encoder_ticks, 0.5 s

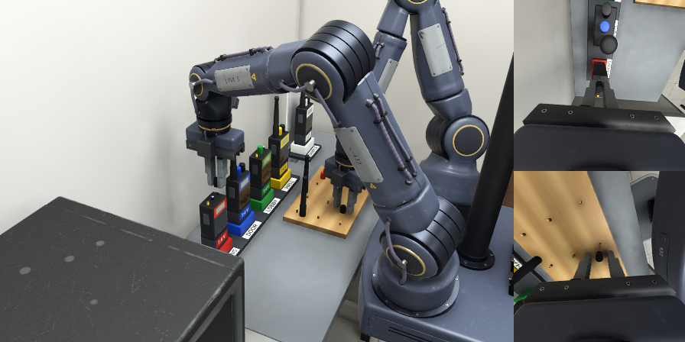R joints -28 31 -6 138 -40 25 -10, 280 -109 35, 0 0 -100, -94 34 0, 30. L joints -13 29 1 89 -22 69 114, 489 151 197, 0 0 -100, -100 0 0, 13. Torso joints 540. Base. Camera 17 915 763, 38 -77 -52, -89 -45 1
1731,2398,1985,3613,1596,2329,1940,30,1896,2376,2064,3056,1802,2834,3340,13,540,0,0,2048

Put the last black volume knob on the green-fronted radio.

1728,2408,1977,3615,1588,2317,1948,0,1896,2377,2064,3054,1803,2835,3341,0,540,0,0,2048
